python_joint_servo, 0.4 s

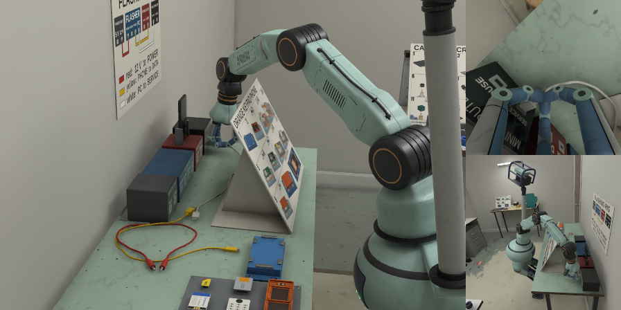R joints 48 47 63 15 56 -170, 444 -484 822, 14 -4 -99, -42 90 -10, 0, tips 0 -6 132, 6 2 132, -4 5 132. Torso joints 161. Base. Camera 179 1260 1472, 12 -93 -36, -99 -13 2
arm.servo_j([0.836, 0.813, 1.101, 0.258, 0.983, -2.965])
arm.gripper.move(0.000)
arm.move_thumb(0.000, -0.006, 0.132)
arm.move_index(0.006, 0.002, 0.132)
arm.move_middle(-0.004, 0.005, 0.132)
torso.move(0.161)
base.move(0.000, 0.000, 0.000)

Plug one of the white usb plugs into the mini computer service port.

arm.servo_j([0.838, 0.806, 1.115, 0.257, 0.978, -2.969])
arm.gripper.move(0.012)
arm.move_thumb(0.000, 0.008, 0.120)
arm.move_index(-0.015, -0.008, 0.112)
arm.move_middle(0.015, -0.008, 0.113)
